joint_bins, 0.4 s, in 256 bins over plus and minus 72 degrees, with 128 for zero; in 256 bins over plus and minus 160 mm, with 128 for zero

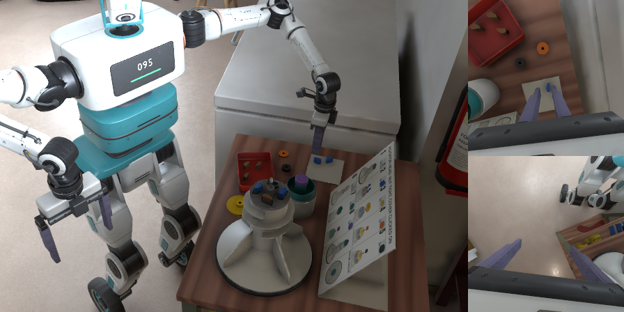R joints -16 121 9 122 112 -67 34, 357 -362 978, 0 0 -100, 0 100 0, 128. L joints 92 76 -116 91 -90 66 -141, 412 484 807, 0 -1 -100, -41 91 -1, 29. Torso joints 370. Base. Camera 1111 -635 1881, -53 54 -66, 70 71 2

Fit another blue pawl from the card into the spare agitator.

128 128 128 128 128 128 128 255 126 126 128 123 130 126 123 58 128 128 128 128
